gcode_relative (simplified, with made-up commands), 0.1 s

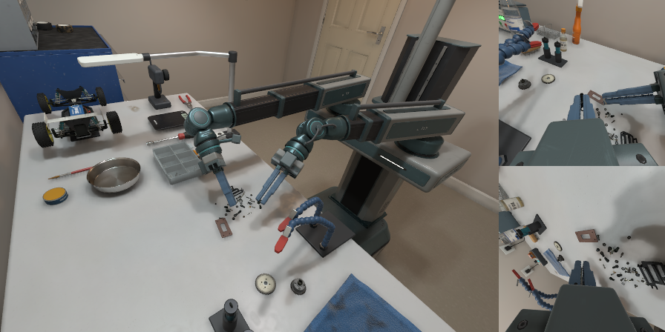R 760 38 806, -6 75 -66, -55 -58 -60, 4. L 702 93 838, 81 23 -53, 40 -88 23, 4. Camera 1006 419 1277, -49 -63 -61, -83 55 9

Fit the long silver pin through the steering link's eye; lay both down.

T1 G91 G1 X1.5 Y-0.2 Z0.4 A-0.1 B1.0 C-0.3 S0.0
T2 G91 G1 X4.9 Y-1.7 Z3.3 A-6.6 B-3.2 C5.9 S0.3
